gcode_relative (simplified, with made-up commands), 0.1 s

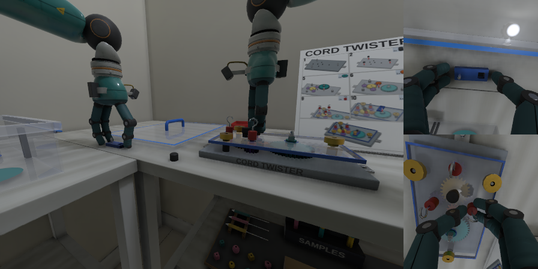R 511 84 55, 3 0 -100, 98 22 3, 8, tips 0 -14 146, 12 12 147, -12 10 147. L 377 399 17, 0 0 -100, 5 -100 0, 65, tips 0 42 146, 12 -40 146, -12 -40 146. Base. Head 28 12. Camera 169 43 104, 86 46 -21, 47 -88 0

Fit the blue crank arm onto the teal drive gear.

T1 G91 G1 X-0.1 Y-0.2 Z2.2 A0.0 B0.0 C0.0 S0.0
T2 G91 G1 X0.0 Y0.0 Z0.0 A0.0 B0.0 C0.0 S64.9
